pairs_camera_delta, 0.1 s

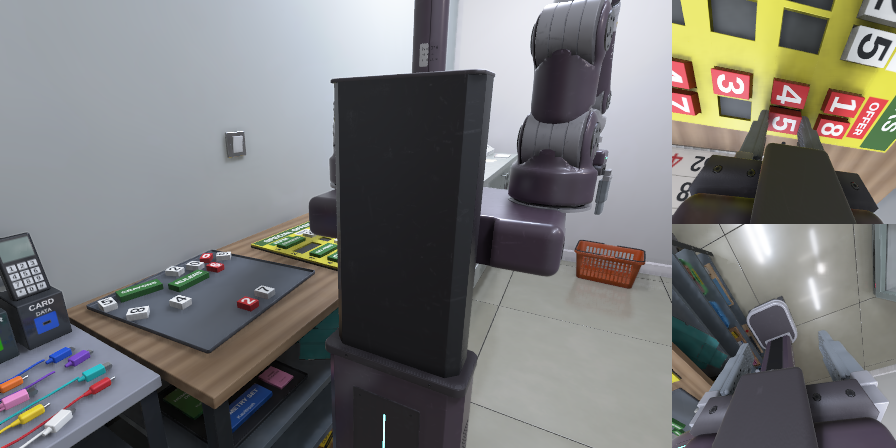R 531 -44 844, 2 96 30, 72 19 -66, 94. L 43 -2 1435, 2 95 30, -82 -15 55, 42. Base. Camera 457, -2 -96 -30

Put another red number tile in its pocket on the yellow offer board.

R: position x=+0 y=+0 z=+0 rotation rx=+0.1 ry=+0.0 rz=+0.0 | L: position x=+1 y=+6 z=+1 grip=-11 | base forward=+0 left=+0 turn_left=+0.0
